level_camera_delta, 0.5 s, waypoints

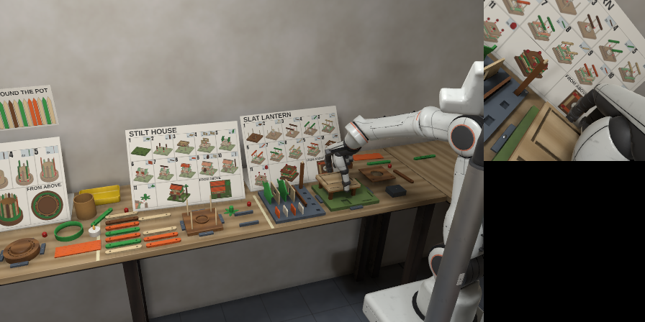R 363 801 1376, 14 99 4, -29 0 96, 76, tips 21 0 177, 21 130 179, 9 64 89, -14 60 80, -31 59 72. Base. Camera 871, 0 46 89, 100 1 0

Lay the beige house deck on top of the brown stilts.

R500509500500500500486t500499500i501500500m500500500r500500499l501500500 B500500500
